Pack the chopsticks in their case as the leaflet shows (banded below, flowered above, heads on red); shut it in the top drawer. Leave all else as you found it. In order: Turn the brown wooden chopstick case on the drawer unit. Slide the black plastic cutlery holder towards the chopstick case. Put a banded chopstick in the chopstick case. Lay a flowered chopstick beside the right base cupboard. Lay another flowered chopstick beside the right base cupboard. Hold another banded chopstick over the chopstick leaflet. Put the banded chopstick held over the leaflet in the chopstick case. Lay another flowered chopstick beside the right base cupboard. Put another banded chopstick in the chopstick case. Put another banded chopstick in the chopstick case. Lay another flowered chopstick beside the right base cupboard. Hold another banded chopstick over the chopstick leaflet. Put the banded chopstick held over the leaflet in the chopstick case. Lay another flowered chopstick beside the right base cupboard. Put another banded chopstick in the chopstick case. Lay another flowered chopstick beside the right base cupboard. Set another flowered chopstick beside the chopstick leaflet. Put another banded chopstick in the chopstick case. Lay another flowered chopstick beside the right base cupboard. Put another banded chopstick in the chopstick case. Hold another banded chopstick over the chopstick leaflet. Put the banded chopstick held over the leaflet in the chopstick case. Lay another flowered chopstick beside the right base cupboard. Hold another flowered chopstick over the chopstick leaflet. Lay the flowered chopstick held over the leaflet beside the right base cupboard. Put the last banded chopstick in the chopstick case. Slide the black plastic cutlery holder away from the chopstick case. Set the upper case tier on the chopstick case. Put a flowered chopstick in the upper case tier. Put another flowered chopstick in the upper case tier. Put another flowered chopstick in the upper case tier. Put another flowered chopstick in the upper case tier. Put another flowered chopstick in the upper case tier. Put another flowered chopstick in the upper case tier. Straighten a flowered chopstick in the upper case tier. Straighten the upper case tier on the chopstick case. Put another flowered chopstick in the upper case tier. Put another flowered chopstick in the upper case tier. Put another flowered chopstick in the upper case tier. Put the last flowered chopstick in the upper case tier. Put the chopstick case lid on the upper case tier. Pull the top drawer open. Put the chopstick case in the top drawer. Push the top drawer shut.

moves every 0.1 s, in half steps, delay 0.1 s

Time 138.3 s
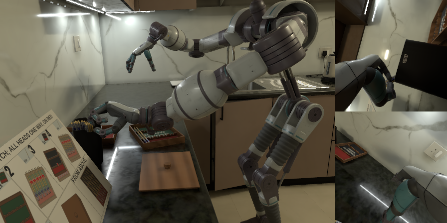C516 R460553674500600501402500482119t521486652i530630654m506630655e551531768 L431577483423536448561564454000t524456633i527427635m509446593e581514461

L500500500
Lt500498500i500501500
Lt500495500i501505501
hold
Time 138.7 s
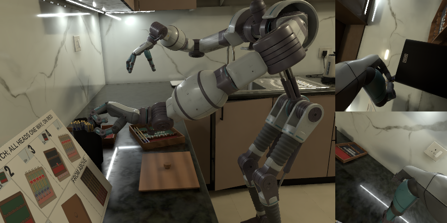C516 R460553674500600501402500482119t521486652i530630654m506630655e551531768 L431577483423536448561564454000t524456633i527427635m509446593e581514461

Lt499496500i500505500
Lt500499500i500502500
Lt500499498i500503498m500500499
Lt501498498i501503498m500501496
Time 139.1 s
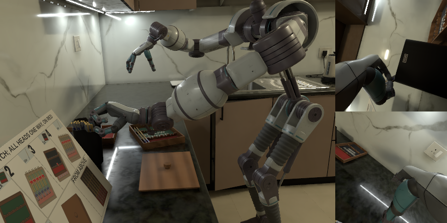C516 R460553674500600501402500482119t521486652i530630654m506630655e551531768 L431577483423536448561564454000t524451634i527432636m509446593e581514461

hold
Lt500497499i500503499m500500496
Li500503499m500500496
Lm500500496
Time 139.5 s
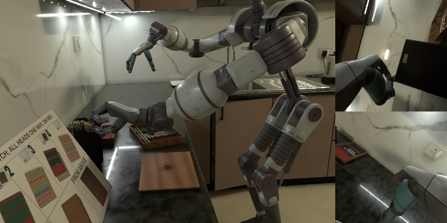C516 R460553674500600501402500482119t521486652i530630654m506630655e551531768 L431577483423536448561564454000t524451633i528433635m509447589e581514461

L500496496m500500496
L505490489m500500496
L506482483
L508480481m500499497
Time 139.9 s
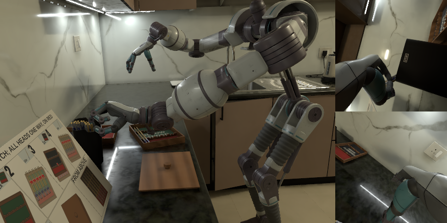C516 R460553674500600501402500482119t521486652i530630654m506630655e551531768 L431576482423536448561564454000t524451633i528433635m509446584e582514460

L506474476
L508466465499498497500
L510454454502494494500e530468484
L512446448503494492500e533462483
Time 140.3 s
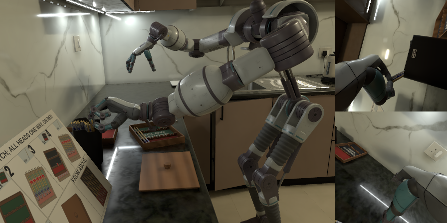C516 R460553674500600501402500482119t521486652i530630654m506630655e551531768 L433571476424537447562564455000t524451633i528433635m509445581e587512458

L512448453502494494500e534466484
L510456459502494494500e526474489
L508470469
L505476477500498496500
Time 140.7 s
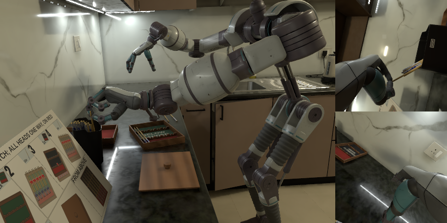C516 R460553674500600501402500482119t521486652i530630654m506630655e551531768 L436561467428541444567561458000t524451633i528433635m509445581e593505455

L504488486
L501490491501498498500
L500496496500498500500
hold
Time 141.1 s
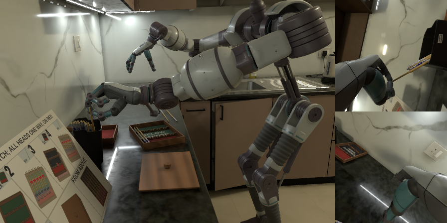C516 R460553674500600501402500482119t521486652i530630654m506630655e551531768 L437557463429543444569560459000t524451633i528433635m509445581e595503454

hold
L505472474500496496500
L511444450503494492500e527466491
L515426436503492492500
